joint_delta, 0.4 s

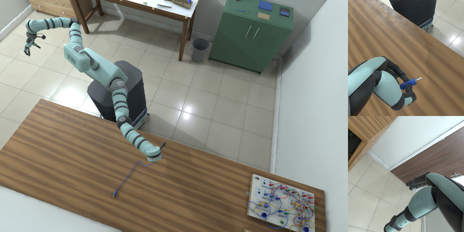R joints -66 55 99 122 133 -83 11, 244 -551 188, -1 -15 -99, 100 -1 -1, 81, tips 13 -10 103, 18 89 104, 3 90 105. L joints 106 68 97 39 26 138 -34, 328 741 150, -28 51 -81, -11 82 55, 2, tips 15 -27 90, 16 -45 92, 5 -38 53. Torso joints 114. Base. Camera 608 939 1384, -41 -21 -89, -57 82 7

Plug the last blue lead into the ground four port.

L488511470496627452594498t502482489i505518485m500500499 B500500500
